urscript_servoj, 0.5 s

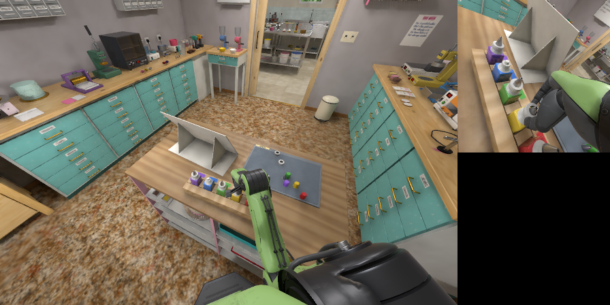R joints 3 1 129 -95 2, 451 -161 128, 0 0 -100, 100 -3 0, 16, tips 15 25 124, 15 67 126, 6 44 63, -10 42 56. Torso joints 793. Base. Head -17 46. Camera 127 -24 709, 66 -21 -72, -30 -95 0
servoj([0.0443, 0.0193, 2.2503, -1.6516, 0.0356])
rq_move(213)
set_thumb([0.015, 0.025, 0.124])
set_index([0.015, 0.067, 0.126])
set_middle([0.006, 0.044, 0.063])
set_ring([-0.010, 0.042, 0.056])
set_torso([0.793])
set_base([0.000, 0.000, 0.0000])
set_head([-0.3014, 0.8006])

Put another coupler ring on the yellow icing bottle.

servoj([0.0290, 0.0200, 2.2325, -1.6187, 0.0362])
rq_move(253)
set_thumb([0.016, 0.034, 0.122])
set_index([0.016, 0.058, 0.124])
set_base([0.000, 0.000, -0.0004])
